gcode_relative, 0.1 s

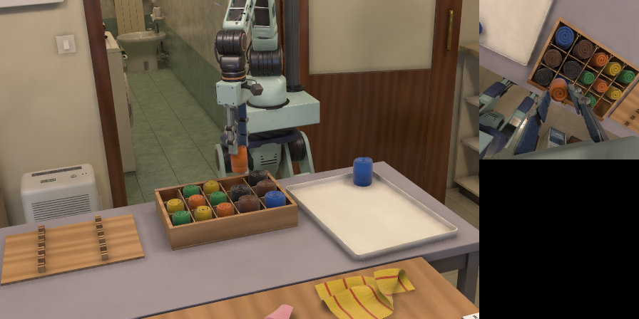R 432 -222 191, 0 1 -100, 71 -71 -1, 46. Base. Camera 1948 -633 801, -89 24 -39, 28 96 -5

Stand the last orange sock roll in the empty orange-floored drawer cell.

G91 G1 X-1.8 Y-23.2 Z0.1 A0.0 B0.0 C0.0 S40.9
